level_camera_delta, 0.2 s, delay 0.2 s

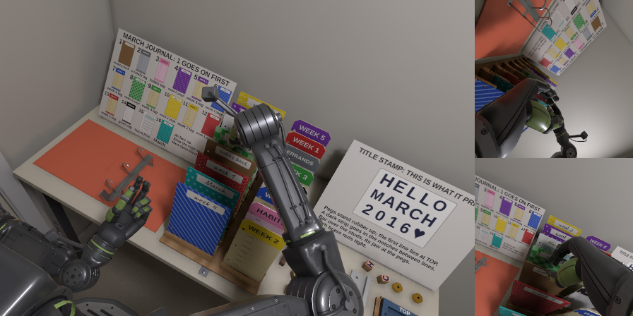R 96 550 491, -22 97 12, 47 0 88, 15, tips 15 32 124, 24 62 126, 6 62 125, -10 40 66, -21 39 60. L -112 621 381, 37 -85 38, -32 -50 -80, 31, tips 15 -24 124, 24 -70 125, 6 -70 125, -10 -40 67, -22 -39 60. Base. Camera 824, 15 77 62, 98 -19 0

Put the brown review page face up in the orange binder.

R499498499500500500501t500500500i500500500m500500500r500500500l500500500 L498497500500500500501t500500500i500500500m500500500r500500500l500500500 B500500500
